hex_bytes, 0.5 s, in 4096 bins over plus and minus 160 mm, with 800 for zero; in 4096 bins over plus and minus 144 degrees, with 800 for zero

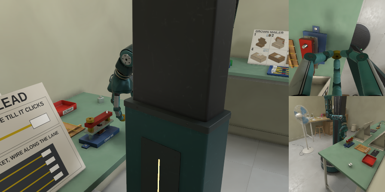R -78 413 945, 3 100 -2, 66 -4 -75, 20, tips 0 -19 151, 17 10 152, -15 9 151. Base. Camera 514, 0 34 94, 100 -1 0

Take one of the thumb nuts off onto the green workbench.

84897ABB17FF7FC814F5F800800800800800800800800800800800800
